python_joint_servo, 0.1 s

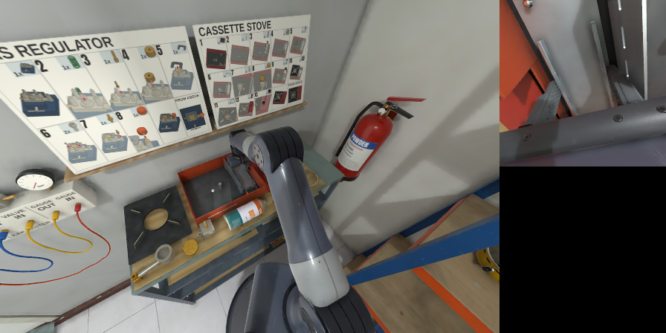R joints -35 60 57 1 60 -8, 549 349 834, 4 4 -100, -68 74 0, 64. Torso joints 473. Base. Camera 18 173 1497, 65 15 -75, 23 -97 0
arm.servo_j([-0.616, 1.049, 0.989, 0.009, 1.050, -0.133])
arm.gripper.move(0.064)
torso.move(0.473)
base.move(0.000, 0.000, 0.000)

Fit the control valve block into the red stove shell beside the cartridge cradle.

arm.servo_j([-0.615, 1.040, 1.001, 0.009, 1.047, -0.133])
